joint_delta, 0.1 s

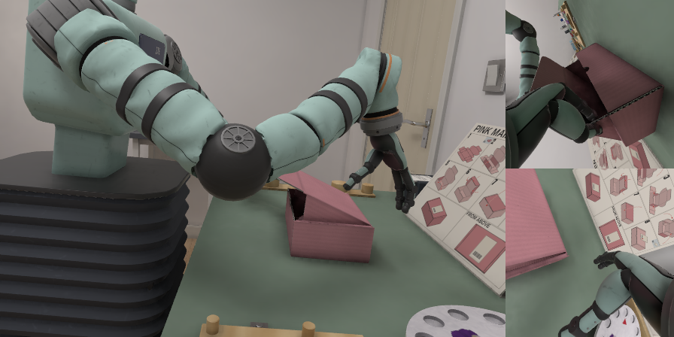R joints 55 35 -26 95 91 -129 65, 535 -181 945, -27 -20 -94, 89 32 -33, 81, tips 12 -21 97, 18 100 97, 3 101 99. L joints 29 53 -58 128 -15 -40 10, 444 90 897, 94 -2 -34, -1 100 -8, 0, tips 10 -24 104, 17 -33 102, 4 -35 103. Torso joints 251. Base. Camera 324 -799 1117, 0 98 -21, 100 1 8

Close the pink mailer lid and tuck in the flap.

R560457470371553481577500t500500500m500499500 L500501500499499503500500t503475491i497515491m501507496 B500500500
